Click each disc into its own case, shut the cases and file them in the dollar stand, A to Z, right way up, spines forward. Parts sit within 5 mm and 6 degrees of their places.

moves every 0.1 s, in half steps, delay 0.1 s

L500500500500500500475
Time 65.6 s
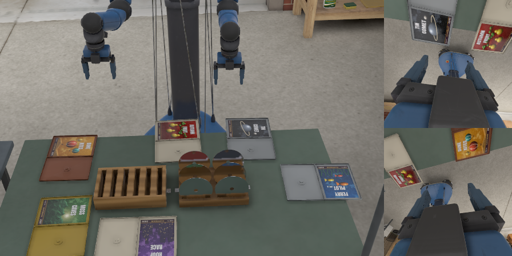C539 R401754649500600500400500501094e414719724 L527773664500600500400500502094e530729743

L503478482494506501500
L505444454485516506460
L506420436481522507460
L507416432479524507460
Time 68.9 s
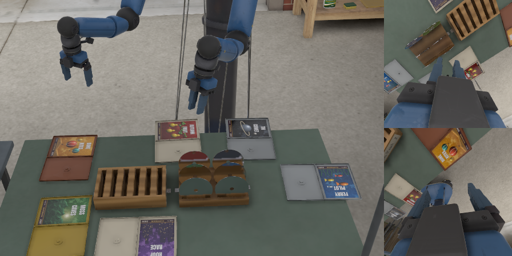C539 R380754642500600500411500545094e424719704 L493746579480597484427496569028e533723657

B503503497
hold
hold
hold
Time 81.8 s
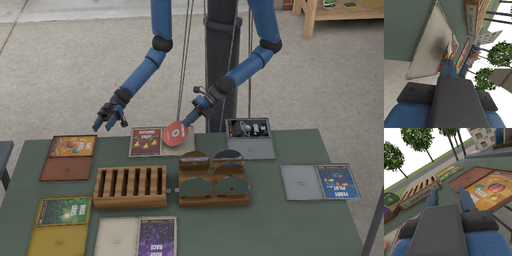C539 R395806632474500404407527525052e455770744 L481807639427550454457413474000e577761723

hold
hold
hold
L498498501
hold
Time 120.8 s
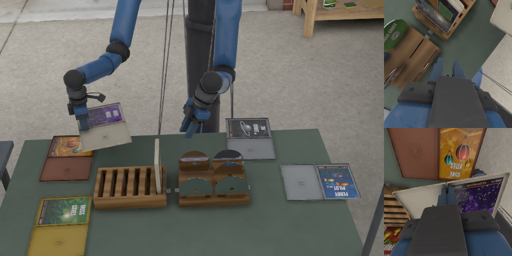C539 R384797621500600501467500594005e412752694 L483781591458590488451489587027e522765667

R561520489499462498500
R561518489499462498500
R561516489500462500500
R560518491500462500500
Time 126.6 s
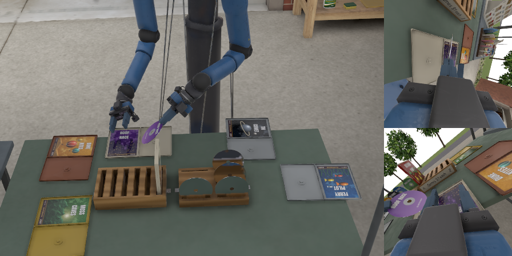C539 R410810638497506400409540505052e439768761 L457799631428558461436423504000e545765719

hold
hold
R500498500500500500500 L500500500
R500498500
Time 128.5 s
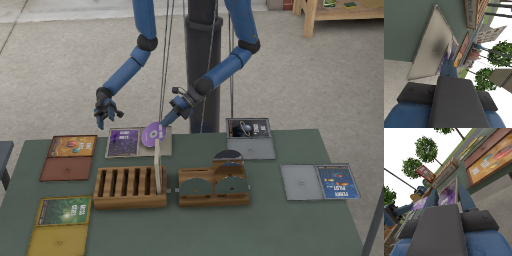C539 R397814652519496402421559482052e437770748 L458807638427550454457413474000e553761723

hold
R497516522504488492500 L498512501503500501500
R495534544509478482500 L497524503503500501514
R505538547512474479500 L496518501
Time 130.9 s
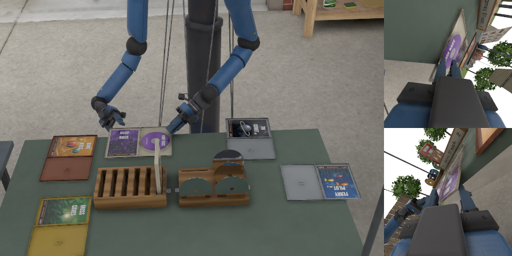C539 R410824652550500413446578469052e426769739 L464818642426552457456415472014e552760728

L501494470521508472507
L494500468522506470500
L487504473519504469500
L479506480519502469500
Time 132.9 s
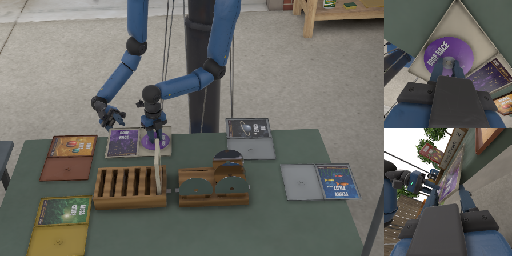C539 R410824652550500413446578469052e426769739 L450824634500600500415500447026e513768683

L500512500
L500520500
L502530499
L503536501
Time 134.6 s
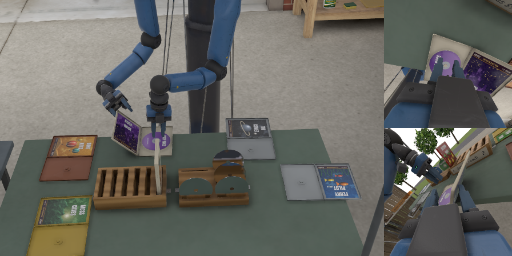C539 R420802652550500413423547456052e442769754 L455806620490599492401489488026e514768680

R566460496479500534500 L523466448489536506500
R560466491481500533500 L524466450489538506500
R556480492481500531500 L523466448489536506500
R557494494479500532500 L523468446489536506503
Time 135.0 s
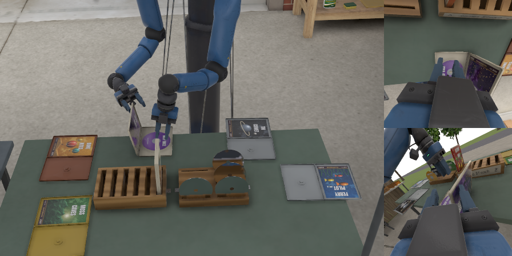C539 R434793651550501413415518451052e446766765 L460798608483598488403485517026e515767676

R564510496479500534500 L525468448489538506500
R570526501481500533500 L526466452489536506500
R566540504481500533500 L527468453489536506500
R560546504481500533500 L526468452489536506500
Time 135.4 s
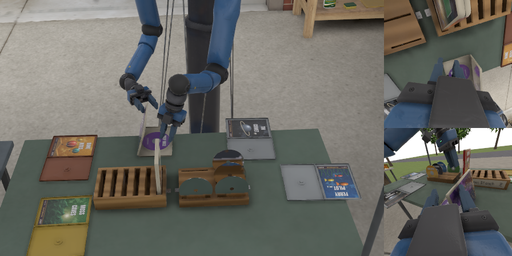C539 R448795650550500413414489451052e441765772 L466791597475596486412483545027e515765670

R549550503483500531500 L527468453489536506500
R541554504483500531500 L527466453487536506500
R533554504481500533500 L528468455487536506500
R529550505482498535500 L528468457489536506500
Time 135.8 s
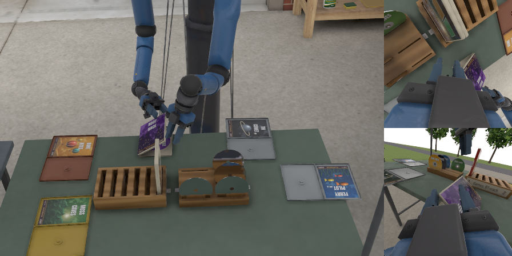C539 R459806651549500413419462454052e434766771 L472783586466593486429484568029e516763662

R531532513482498535500 L531466459489536506500
R531512524481500533500 L528468462489534506500
R514504531481500533500 L518480477493520504500
R492506534481500533500 L506494494496506501500
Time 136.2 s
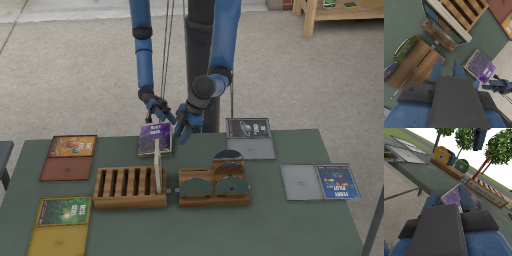C539 R466813654550500413433437461052e430766769 L478776577459590489451488586029e518759653

R482508535479500534500
R481508533481500531497
R476512518481500531500
R470516503481500533495
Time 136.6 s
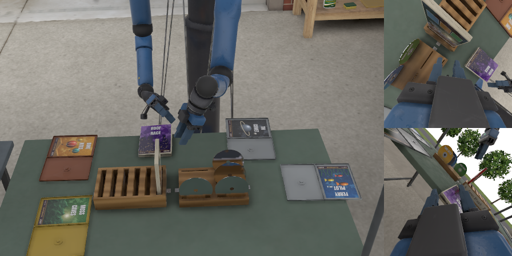C539 R463815661550500413451417472052e431765774 L479776576458590489453489588029e519759653

R468518498481500533500
R468518498481500531500
R466520498483500531500
R466520498483500533495
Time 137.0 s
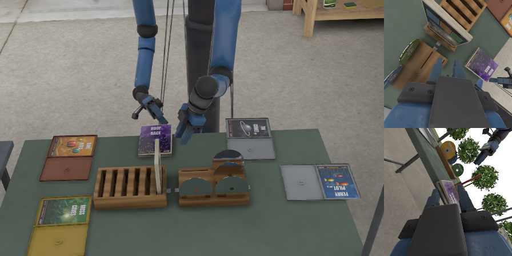C539 R457819662550500413474405485047e437766771 L479776576458590489453489588029e519759653

R466518498481500533500
R468516500483500531500
R481510500489500518500
hold
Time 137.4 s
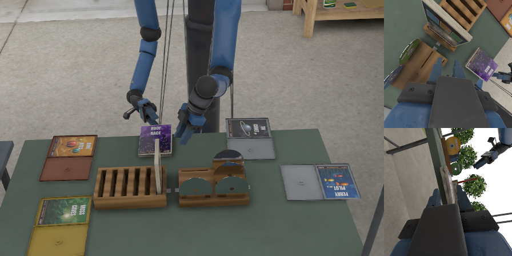C539 R449823662550500413498400498042e441767766 L479776576458590489453489588029e519759653

R500500500
hold
R501500497
R510500484
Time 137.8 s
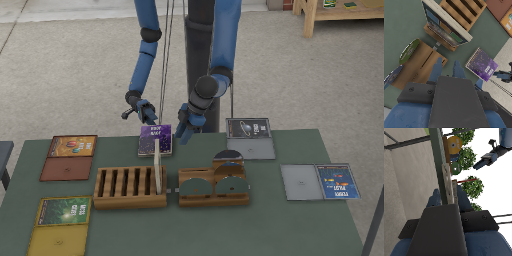C539 R448823661550500413500400500042e441767765 L479776576458590489453489588029e519759653

R519500473500502500500
R523500465
R521500468502502499500
R513498481
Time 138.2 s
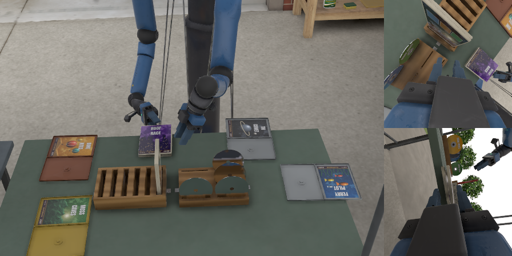C539 R452823655549500413500400500042e437768763 L479776576458590489453489588029e519759653

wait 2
R500500500500500500460
R500500500500500500460
R500500500500500500460
hold
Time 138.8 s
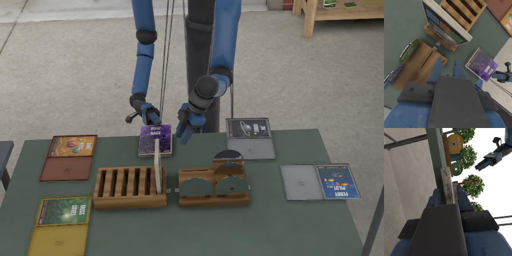C539 R453823654549500413500400499042e436768762 L479776576458590489453489588029e519759653

hold
R500498500500500500471
hold
hold
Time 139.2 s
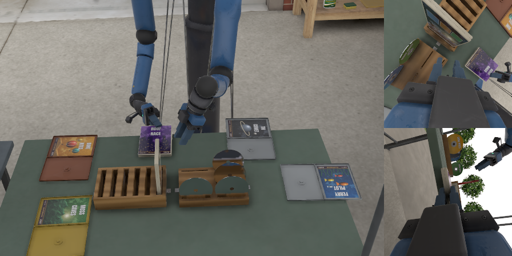C539 R453823654549501413500400499013e436768762 L479776576458590489453489588029e519759653

hold
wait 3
R496470495501506496500
R493442485505514490500
R490434470508520485500
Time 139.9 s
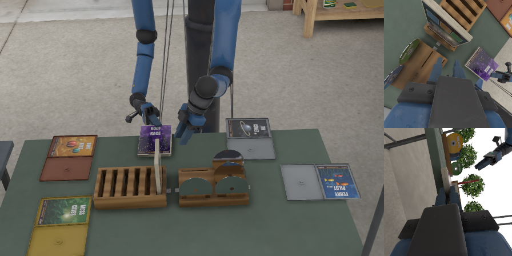C539 R453821653547501412499400499013e436768764 L479776576458590489453489588029e519759653

R484434457510526480500
R481436447514528477500
R479438442514526479500
R480438437514526479500
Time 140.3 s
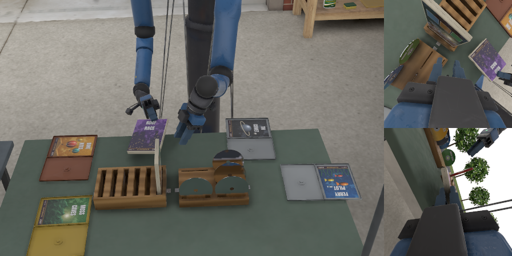C539 R450807644530504405484402491013e433766770 L479776576458590489453489588029e519759653

R479438435514528477500
R479440433514526479500
R478442431514526479500
R476442432516526478500
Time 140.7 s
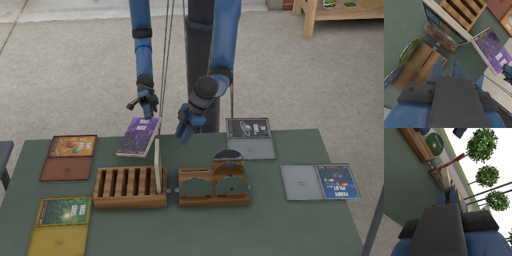C539 R446794630512511401465407485013e430767765 L479776576458590489453489588029e519759653

R476442432516528478500
R476444432515526476500
R475444430515526476500
R474444431518524477500
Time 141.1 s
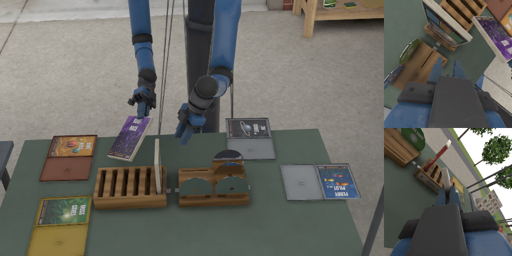C539 R441781615495523403446418483013e431770751 L479776576458590489453489588029e519759653

R473444429518522477500
R470448428520520477500
R470452428519520475500
R469454428521518474500
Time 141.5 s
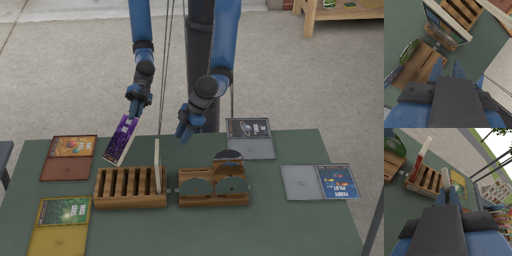C539 R435770599485539409429431483013e434768729 L479776576458590489453489588029e519759653

R469460430522516476500
R469466430522516476500
R470472432523516474500
R470476432523516474500
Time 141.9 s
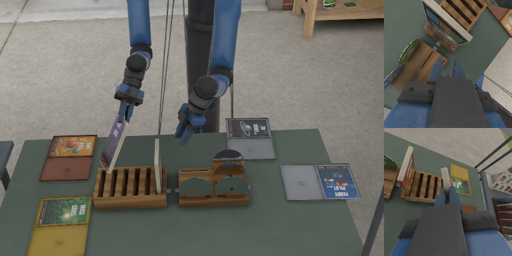C539 R428761583482556419415449483013e435760704 L479776576458590489453489588029e519759653

R473478435523514474500
R474482439523514474500
R474486445521514474500
R478492452521512474500
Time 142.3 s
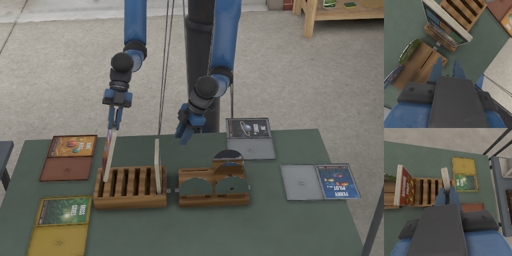C539 R422757568487573433405471486013e431744681 L479776576458590489453489588029e519759653

R480498458523512474500
R486510469523514474500
R491518480522514476500
R495514491514508485500
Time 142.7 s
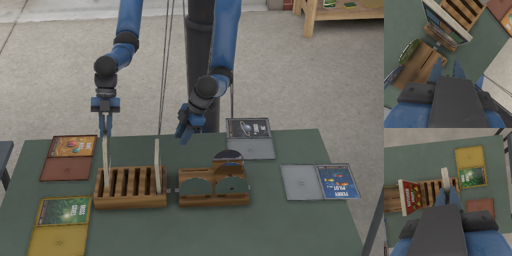C539 R417757559497585448401493493013e426726667 L479776576458590489453489588029e519759653

hold
R501500502
hold
hold
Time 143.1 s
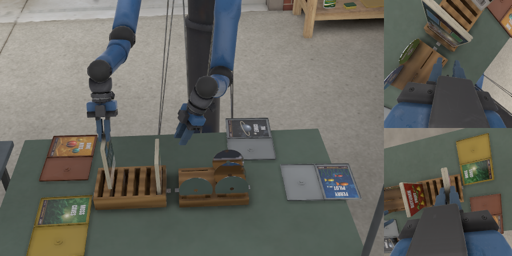C539 R417759557501588453400500497013e424719663 L479776576458590489453489588029e519759653

R503510501
R504522501498500501500
R505528503
R503528503
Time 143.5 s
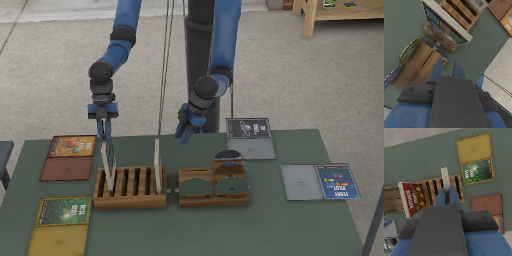C539 R417761557501588453400499496013e424721664 L479776576458590489453489588029e519759653

R501538502
R501552502
R500556500
R500552500
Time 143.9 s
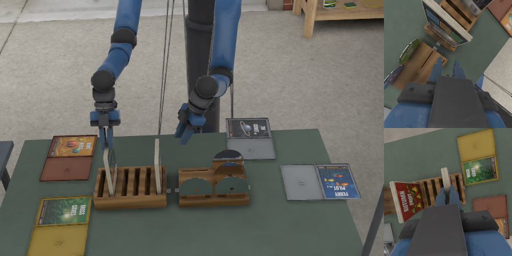C539 R418770558501588452400499496013e425723665 L479776576458590489453489588029e519759653

R500532500
hold
hold
hold
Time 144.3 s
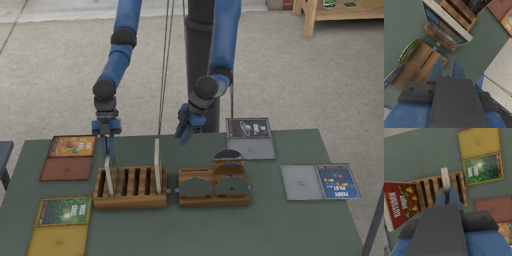C539 R418778558501588453400499496013e425722665 L479776576458590489453489588029e519759653

hold
R501500502500498500514
hold
hold
hold
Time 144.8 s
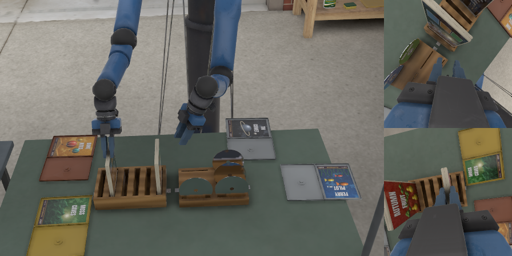C539 R418778558501588453400499496013e425723665 L479776576458590489453489588029e519759653

hold
hold
R500488506
R499466517
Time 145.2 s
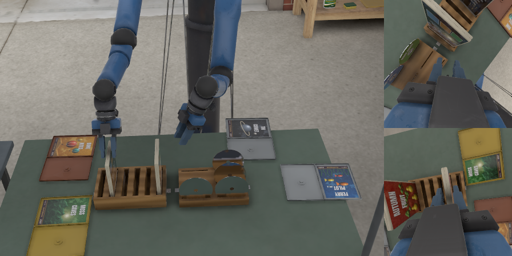C539 R418778558501588453400499496027e425723665 L479776576458590489453489588029e519759653

R498448521
R499440517
R501452510
R501476504
